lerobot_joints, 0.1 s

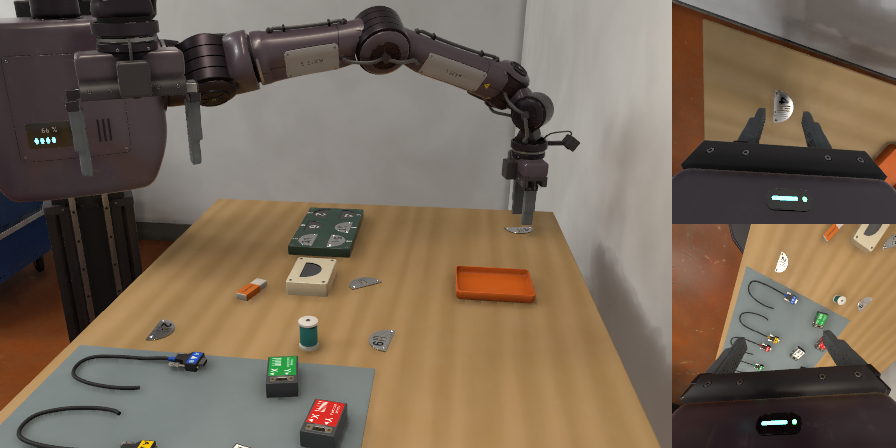R joints 159 -10 -133 88 -24 68 -156, 436 81 298, 0 0 -100, 0 100 0, 110. L joints 125 70 117 39 51 52 36, 192 820 37, 0 0 -100, 95 -32 0, 52. Torso joints 669. Base. Camera 1172 36 487, -87 33 -36, 36 93 -2
{"right_j1.pos": 158.5, "right_j2.pos": -9.8, "right_j3.pos": -133.4, "right_j4.pos": 88.5, "right_j5.pos": -24.5, "right_j6.pos": 67.8, "right_j7.pos": -156.2, "right_grip.pos": 100, "left_j1.pos": 125.3, "left_j2.pos": 70.0, "left_j3.pos": 117.1, "left_j4.pos": 39.2, "left_j5.pos": 51.0, "left_j6.pos": 52.0, "left_j7.pos": 35.5, "left_grip.pos": 47, "t1.pos": 669.3, "forward.pos": 0.0, "left.pos": 0.0, "turn_left.pos": 0.0}

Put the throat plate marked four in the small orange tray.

{"right_j1.pos": 158.5, "right_j2.pos": -9.9, "right_j3.pos": -133.4, "right_j4.pos": 88.4, "right_j5.pos": -24.5, "right_j6.pos": 67.8, "right_j7.pos": -156.2, "right_grip.pos": 100, "left_j1.pos": 123.2, "left_j2.pos": 69.9, "left_j3.pos": 118.6, "left_j4.pos": 39.7, "left_j5.pos": 50.2, "left_j6.pos": 50.7, "left_j7.pos": 34.5, "left_grip.pos": 38, "t1.pos": 669.2, "forward.pos": 0.1, "left.pos": -0.2, "turn_left.pos": 0.0}
